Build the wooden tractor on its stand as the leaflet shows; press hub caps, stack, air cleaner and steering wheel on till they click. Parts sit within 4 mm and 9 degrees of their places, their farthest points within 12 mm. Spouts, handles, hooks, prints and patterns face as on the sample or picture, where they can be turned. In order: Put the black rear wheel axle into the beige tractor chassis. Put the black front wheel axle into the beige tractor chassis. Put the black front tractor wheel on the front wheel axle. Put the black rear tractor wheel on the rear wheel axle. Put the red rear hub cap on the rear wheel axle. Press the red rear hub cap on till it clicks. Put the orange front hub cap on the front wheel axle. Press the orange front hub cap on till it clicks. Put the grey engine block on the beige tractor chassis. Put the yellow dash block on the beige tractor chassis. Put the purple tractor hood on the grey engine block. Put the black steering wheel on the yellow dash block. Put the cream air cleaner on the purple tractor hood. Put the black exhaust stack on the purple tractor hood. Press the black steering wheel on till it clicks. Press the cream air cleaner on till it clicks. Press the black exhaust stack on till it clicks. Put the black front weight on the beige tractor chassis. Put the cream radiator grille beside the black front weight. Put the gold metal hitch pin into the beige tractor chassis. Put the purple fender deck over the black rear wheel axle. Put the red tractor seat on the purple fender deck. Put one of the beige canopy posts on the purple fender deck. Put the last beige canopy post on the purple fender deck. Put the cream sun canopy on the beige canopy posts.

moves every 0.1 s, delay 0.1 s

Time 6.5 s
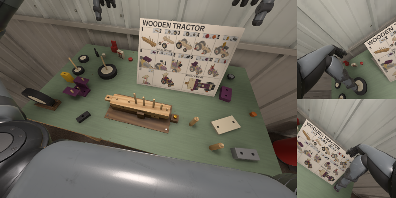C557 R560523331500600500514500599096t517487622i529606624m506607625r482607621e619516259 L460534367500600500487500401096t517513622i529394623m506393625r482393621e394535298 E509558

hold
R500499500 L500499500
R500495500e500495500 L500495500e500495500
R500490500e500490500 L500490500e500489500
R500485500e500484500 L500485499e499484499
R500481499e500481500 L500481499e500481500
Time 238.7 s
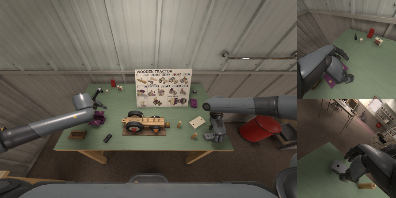C550 R603660314502600501517501401052t517513623i527581625m506581625r484581621e615548282 L418640353533591525585482450034t517488623i527419625m506456575r487460567e376565255 E500550

L467510500498481506500
L467510501498481506500
L467511501497482506500
L468511502496482505500
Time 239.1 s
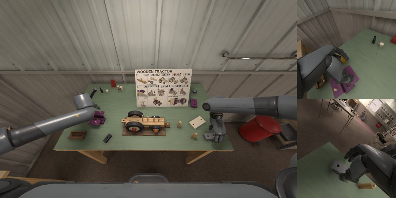C550 R603660315502600501517501401052t517513623i527581625m506581625r484581621e615548282 L403645353518594529596489475034t517488623i527419625m506456575r487460567e378569257 E500550

L468511501496482505500
L468510501496482505500e507508512
L470509501496484505500
L474508502497486504500
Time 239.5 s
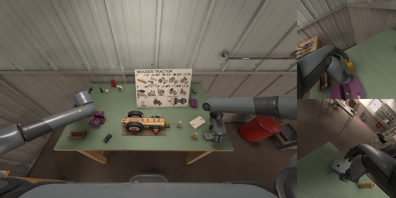C550 R603660314502600501517501401052t517513623i527581625m506581625r484581621e615548282 L389649353504596526600495502034t517488623i527419625m506456575r487460567e380573261 E500550

L482507501498490502500
L488503501499494502500
L494501500499497501500
hold
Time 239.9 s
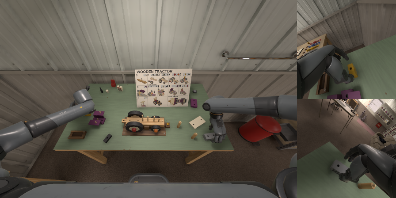C550 R603660314502600501517501401052t517513623i527581625m506581625r484581621e615548282 L381652353498597523599499516034t517488623i527419625m506456575r487460567e383576264 E500550

hold
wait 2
R500502500
R500504500
R500508500
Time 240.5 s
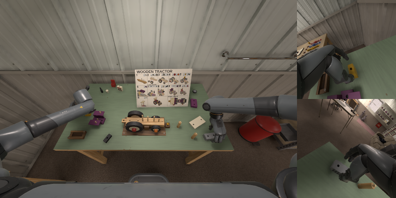C550 R603661314502600501517501401052t517513623i527581625m506581625r484581621e615548282 L381652354498597523599499516034t517488623i527419625m506456575r487460567e383576264 E500550

R501511500499499499500t500503500i500497500m500497500r500497500
R500514500t500504500i500498500m500499500
R500515500t501513499i500494500m500496499
R500512500t500503500i500498500m500499500
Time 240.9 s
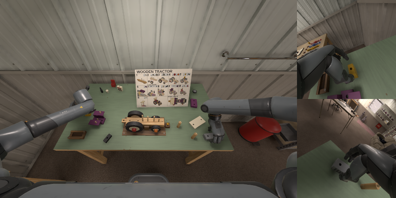C550 R603665314503600500517499402048t517515624i526579625m506580625r485579621e614551284 L381652354498597523599499516034t517488623i527419625m506456575r487460567e383576264 E500550

R500508500t500498500i500501500m500499500
R500504499i500502500
hold
hold
